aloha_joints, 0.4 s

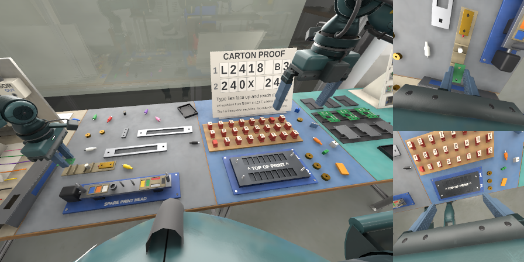R joints 109 67 -87 109 -76 107 -135, 399 -319 1075, 0 0 -100, 0 -100 0, 110. L joints 85 65 -96 94 87 -80 -61, 464 378 868, 0 0 -100, -100 0 0, 23. Torso joints 371. Base. Head -8 45. Camera 110 -11 1301, 70 -10 -71, -14 -99 0
[1.487, 1.142, -1.678, 1.641, 1.520, -1.394, -1.067, 0.21, 1.899, 1.167, -1.516, 1.908, -1.323, 1.861, -2.359, 1.00, 0.371, 0.000, 0.000, 0.000, -0.141, 0.785]

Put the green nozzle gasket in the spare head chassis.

[1.557, 1.098, -1.668, 1.940, 1.529, -1.481, -0.729, 0.16, 1.898, 1.168, -1.516, 1.908, -1.324, 1.859, -2.360, 1.00, 0.371, 0.000, 0.000, 0.000, -0.140, 0.785]
